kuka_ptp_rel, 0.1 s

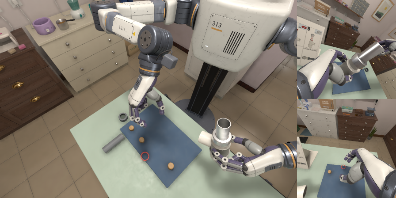R joints 97 40 -83 114 68 -81 114, 552 -66 1122, 6 49 -87, 88 -44 -19, 51, tips 15 14 124, 23 81 126, 7 80 125, -10 40 66, -21 39 59. L joints 29 59 -23 118 93 -51 53, 499 153 1078, -15 -87 -47, -99 11 12, 44, tips 12 -17 124, 25 -76 126, 6 -77 126, -10 -42 56, -22 -41 51. Torso joints 716. Base. Camera 720 55 1529, -44 -35 -83, -57 82 -4

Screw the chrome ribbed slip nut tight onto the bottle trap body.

R: PTP_REL {A1 -1.18, A2 2.53, A3 -1.78, A4 -0.14, A5 -2.58, A6 5.79, A7 -8.21}
R: GRIP(54.9)
L: PTP_REL {A1 -2.71, A2 -0.95, A3 1.86, A4 -0.69, A5 3.26, A6 1.76, A7 -2.93}
L: GRIP(29.1)
